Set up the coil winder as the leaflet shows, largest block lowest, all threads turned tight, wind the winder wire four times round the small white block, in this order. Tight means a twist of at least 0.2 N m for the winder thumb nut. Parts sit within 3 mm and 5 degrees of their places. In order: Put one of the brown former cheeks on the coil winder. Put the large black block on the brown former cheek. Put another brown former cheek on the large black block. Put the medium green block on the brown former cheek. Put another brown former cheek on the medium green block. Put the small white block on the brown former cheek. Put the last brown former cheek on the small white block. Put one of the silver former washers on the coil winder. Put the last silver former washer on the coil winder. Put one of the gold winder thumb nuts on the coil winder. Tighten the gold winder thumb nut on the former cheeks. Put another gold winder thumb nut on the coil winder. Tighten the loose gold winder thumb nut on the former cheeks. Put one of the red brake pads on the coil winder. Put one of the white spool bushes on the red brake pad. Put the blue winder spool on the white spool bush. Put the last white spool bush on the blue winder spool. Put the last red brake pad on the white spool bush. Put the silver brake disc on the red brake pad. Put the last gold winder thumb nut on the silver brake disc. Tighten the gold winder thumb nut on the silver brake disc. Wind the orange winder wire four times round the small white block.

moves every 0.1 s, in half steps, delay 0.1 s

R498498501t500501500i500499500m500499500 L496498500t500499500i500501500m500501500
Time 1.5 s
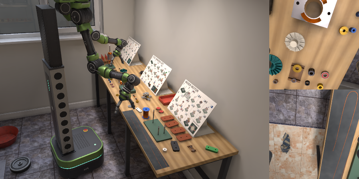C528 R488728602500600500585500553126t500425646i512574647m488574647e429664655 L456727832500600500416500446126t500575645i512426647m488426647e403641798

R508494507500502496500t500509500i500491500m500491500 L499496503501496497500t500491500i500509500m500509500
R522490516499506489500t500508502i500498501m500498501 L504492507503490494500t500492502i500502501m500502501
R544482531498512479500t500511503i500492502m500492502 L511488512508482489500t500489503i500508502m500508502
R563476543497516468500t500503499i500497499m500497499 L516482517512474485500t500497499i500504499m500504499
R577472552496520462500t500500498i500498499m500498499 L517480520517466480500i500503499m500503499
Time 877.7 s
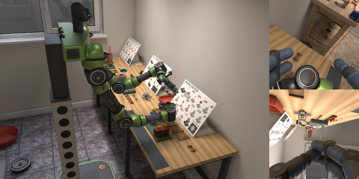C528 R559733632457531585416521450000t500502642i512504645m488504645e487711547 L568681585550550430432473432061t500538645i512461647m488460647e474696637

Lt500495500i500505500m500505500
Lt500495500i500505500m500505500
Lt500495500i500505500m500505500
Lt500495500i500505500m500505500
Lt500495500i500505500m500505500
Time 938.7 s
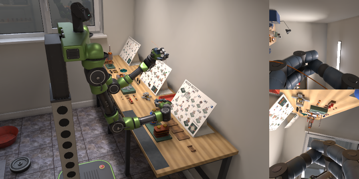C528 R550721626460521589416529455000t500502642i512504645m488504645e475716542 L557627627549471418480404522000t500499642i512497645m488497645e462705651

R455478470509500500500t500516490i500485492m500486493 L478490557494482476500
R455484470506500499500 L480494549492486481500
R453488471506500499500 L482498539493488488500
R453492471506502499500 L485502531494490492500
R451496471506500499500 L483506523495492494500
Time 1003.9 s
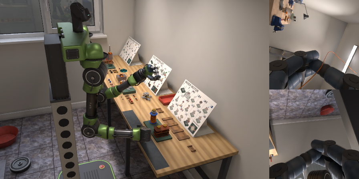C528 R495755573430545555433483428000t500502642i512504645m488504645e437719534 L539645573543489410517404520000t500500642i512499645m488498645e441715632

R495502543504504495500t500502498i500495498m500496498 L495494530
R497500529t500497501i500501500m500501500
Rt500496502i500502501m500502501
hold
hold
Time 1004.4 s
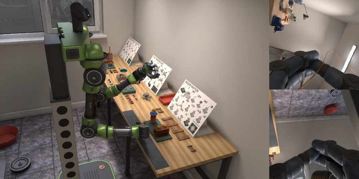C528 R495755581432546557431486429000t500499643i512505646m488506646e435719533 L539644579543489410517404520000t500500642i512499645m488498645e441715634

Rm500501500
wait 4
R494500510502502499500 L498500513
R490500519504502498500 L496502527499498498500
R485500532504504495500m500499500 L496506545499496498500
R484500542506504495500 L496508556497496499500
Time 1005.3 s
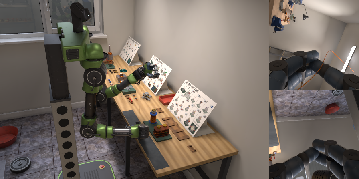C528 R495755583433545559430487430000t500498643i512506646m488507646e434719533 L539644581544489411517404520000t500500642i512499645m488498645e441715634

R484500547506506495500 L497508563497496499500
R484502551506506495500t500498500 L497510567496494497500
R488502551508506494500 L499510566496494497500
R491502552508508494500 L499510566496494497500
R496500552508508494500 L500510565496494497500
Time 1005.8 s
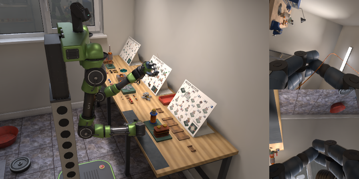C528 R492756593437545563427493432000t500497643i512506646m488506646e431718530 L539646594547487413515404523000t500500642i512499645m488498645e437716637

R499500550508508494500 L500510565496494497500
R506500551508508494500 L502510564494494497500
R508500550508508494500t500500501m500499500 L504510563494494497500
R513500550508508494500 L505510561494494497500
R513500547506508495500 L504508559494494497500
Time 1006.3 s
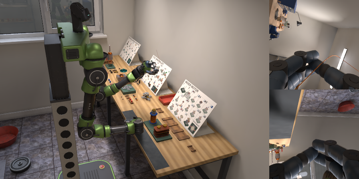C528 R493756604442544568424500435000t500497643i512506646m488506646e431718528 L540649607550483415512404527000t500500642i512499645m488498645e435717640

R515500542506508495500i500499499 L503508553495494496500
R511498535504506495500 L503506544496494497500
R508500523 L501502527
hold
Ri500499500
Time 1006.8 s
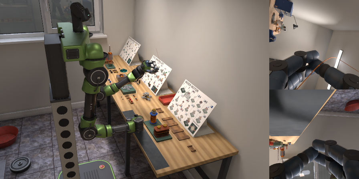C528 R496756611446544572421504438000t500497644i512506646m488506646e434718527 L541650616553479417509405530000t500500642i512499645m488498645e434717642

hold
hold
hold
hold
L498500496
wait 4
L503502510497500499500
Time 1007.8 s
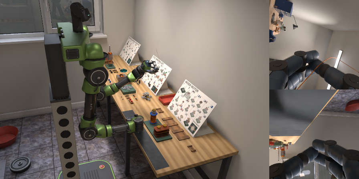C528 R496756611446544572421504438000t500497644i512506646m488506646e434718527 L541650616553479418509405530000t500500642i512499645m488498645e434717642

L508504519496498497500
L514508531495498498500
L520508539492496497500
Ri500498499 L523512544492496497500
L524512546492496497500
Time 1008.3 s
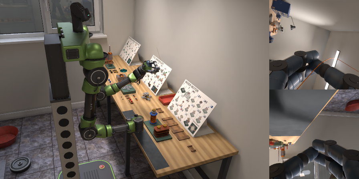C528 R496756611446544572421504438000t500497644i512506646m488506646e434718527 L544651621553476419508406533000t500500642i512499645m488498645e436717643

L524512546492496497500
L524512546492496497500
L521510541492496497500
L516508535492496497500
L509504522
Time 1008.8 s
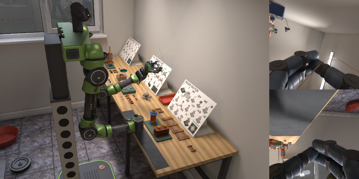C528 R496756611446544572421504438000t500497644i512505646m488506646e434718527 L550654630555471422506408539000t500500642i512499645m488498645e439716645

hold
hold
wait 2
R501498511504502498500 L496498505
R505498522505504497500 L493496513502500499500
R511498537507504496500 L489496522504500498500
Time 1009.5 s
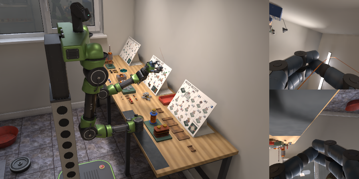C528 R496756612446544572421505439000t500497644i512505646m488506646e434718527 L551654632556469423505409540000t500500642i512499645m488498645e440715645

R513498547507504496500 L486494530503500496500
R519498553509506495500 L484494533503498496500
R520498555508506494500 L485494535503498496500
R523498553510508493500 L484496533504498495500
R524496551508508494500 L485496531503498494500
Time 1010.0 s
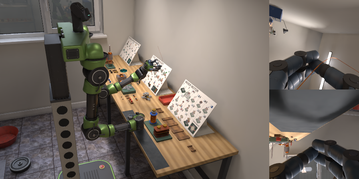C528 R500756622450541576419510442000t500497644i512505646m488506646e439719528 L548654639556469423502408538000t500500642i512499645m488498645e440715647

R523498544508506494500 L485498528
R521498536506504495500 L489498522502498495500
R512498523 L492498515
hold
L496498502
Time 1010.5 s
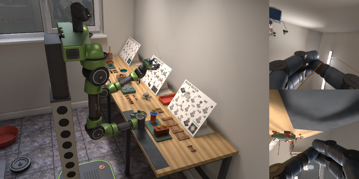C528 R505756629454539580418516445000t500497644i512505646m488506646e444720530 L546653644556469423499407537000t500500642i512499645m488498645e440715649

R498498501500502500500
hold
hold
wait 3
R504490503504500498500 L498488505499500498500
R510478506505500497500 L498478513496500497500
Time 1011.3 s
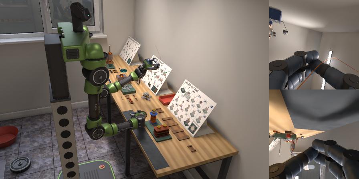C528 R505756630455539580418516446000t500497644i512505646m488506646e444720530 L546653644556469423499407537000t500500642i512499645m488498645e440715649

R518462509510500497500 L500464521493500495500
R521452509512500498500 L498456526490500494500
R520444503513502500500 L498448526489498492500
R513438495514502502500 L497448524491498491500
R509436486514502502500 L495448521492498493500
